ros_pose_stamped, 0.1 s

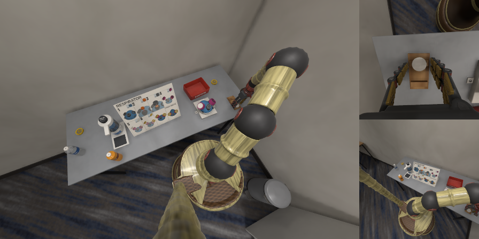R 449 -456 37, 0 0 -100, -14 99 0, 67. Base. Camera 35 170 936, 40 -10 -91, -25 -97 0
pose: {position: {x: 0.4491, y: -0.4560, z: 0.0375}, orientation: {x: 0.069, y: -0.998, z: 0.001, w: 0.000}}
gripper: {position: 0.0670}
base: {forward: 0.0000, left: 0.0000, turn_left: 0.000}

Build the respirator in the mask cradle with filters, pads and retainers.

pose: {position: {x: 0.4491, y: -0.4560, z: 0.0374}, orientation: {x: 0.069, y: -0.998, z: 0.001, w: 0.000}}
gripper: {position: 0.0423}
